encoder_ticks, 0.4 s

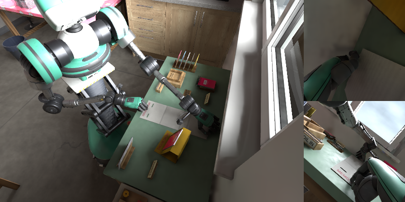R joints -7 12 -45 118 -22 -31 22, 371 101 11, 45 33 -83, 68 47 56, 0, tips 21 44 80, 17 51 125, 6 44 75, -10 40 66, -22 39 60. L joints 49 10 -24 55 -10 -57 17, 703 260 -8, 9 39 -92, -99 -2 -10, 0, tips 55 -91 68, 23 -74 101, 5 -76 107, -13 -70 102, -31 -62 88. Torso joints 253. Base. Camera 821 -293 843, -44 44 -79, 73 68 -2
1971,2188,1531,3394,1798,1692,2301,0,21,44,80,17,51,125,6,44,75,-10,40,66,-22,39,60,2607,2166,1770,2677,1931,1400,2244,0,55,-91,68,23,-74,101,5,-76,107,-13,-70,102,-31,-62,88,253,0,0,2048

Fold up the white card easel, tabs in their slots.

1972,2187,1531,3385,1799,1692,2301,0,21,44,81,18,44,123,7,44,75,-10,40,66,-22,39,60,2587,2171,1770,2710,1931,1379,2243,0,55,-91,68,23,-73,101,5,-75,107,-13,-70,102,-30,-62,87,252,0,0,2048
